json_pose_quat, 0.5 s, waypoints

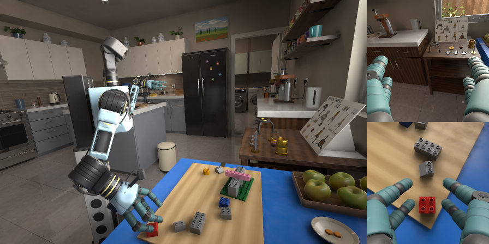R 181 -564 69, 68 -8 -73, -12 -99 0, 42, tips 19 -30 131, 19 29 131, -19 30 131, -19 -29 131. L 376 422 424, 91 -38 -19, -40 -90 -14, 112, tips 19 66 131, 19 -66 131, -19 -66 131, -19 66 131. Base. Camera 180 -997 439, 23 95 -23, 97 -25 -6
{"right": {"position": [0.181, -0.564, 0.069], "rotation": [0.022, 0.927, -0.055, 0.370], "gripper": 0.042, "thumb": [0.019, -0.030, 0.131], "index": [0.019, 0.029, 0.131], "middle": [-0.019, 0.030, 0.131], "ring": [-0.019, -0.029, 0.131]}, "left": {"position": [0.376, 0.422, 0.424], "rotation": [0.081, 0.744, -0.203, 0.632], "gripper": 0.112, "thumb": [0.019, 0.066, 0.131], "index": [0.019, -0.066, 0.131], "middle": [-0.019, -0.066, 0.131], "ring": [-0.019, 0.066, 0.131]}, "base": [0.000, 0.000, 0.000]}

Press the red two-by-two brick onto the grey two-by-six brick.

{"right": {"position": [0.181, -0.564, 0.057], "rotation": [0.025, 0.928, -0.060, 0.368], "gripper": 0.041, "thumb": [0.019, -0.027, 0.131], "index": [0.019, 0.026, 0.131], "middle": [-0.019, 0.027, 0.131], "ring": [-0.019, -0.026, 0.131]}}
